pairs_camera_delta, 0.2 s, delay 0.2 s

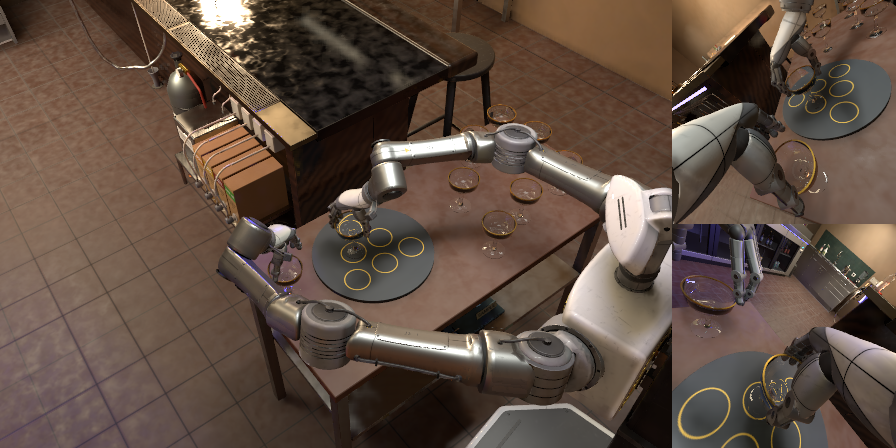R 40 12 1690, 5 69 72, -85 -34 39, 80, tips 11 4 134, 25 100 136, 6 102 136, -12 99 131. L -126 96 1591, 5 68 73, -35 70 -62, 104, tips 9 9 133, 25 -111 135, 6 -111 135, -11 -112 131. Base. Camera 1368, -5 -68 -73

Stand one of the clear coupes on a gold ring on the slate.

R: position x=+0 y=+4 z=+4 rotation rx=+0.1 ry=-0.1 rz=+0.1 grip=-2 thumb thumb_x=+0 thumb_y=+0 thumb_z=+0 ring ring_x=+0 ring_y=+1 ring_z=+0 | L: position x=+0 y=+0 z=+0 grip=-1 thumb thumb_x=+0 thumb_y=+0 thumb_z=+1 index index_x=+0 index_y=+0 index_z=+0 middle middle_x=+0 middle_y=+0 middle_z=+0 ring ring_x=+0 ring_y=-1 ring_z=+0 | base forward=+0 left=+0 turn_left=+0.0
